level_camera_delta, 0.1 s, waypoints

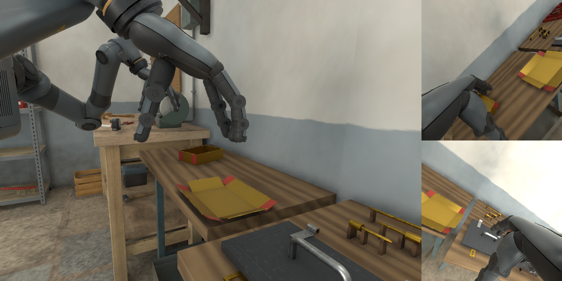R -29 45 306, 0 100 0, 97 0 25, 96, tips 17 -13 122, 29 106 123, 6 107 125, -18 107 121. L -177 38 803, 0 100 0, -97 0 -25, 96, tips 17 13 122, 29 -106 123, 6 -107 125, -18 -107 121. Base. Camera 272, 0 18 98, 100 -1 0

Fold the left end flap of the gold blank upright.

R501501500500500500500 L501501500500500500500t528480503i501486493m500489498r500496499 B501500500
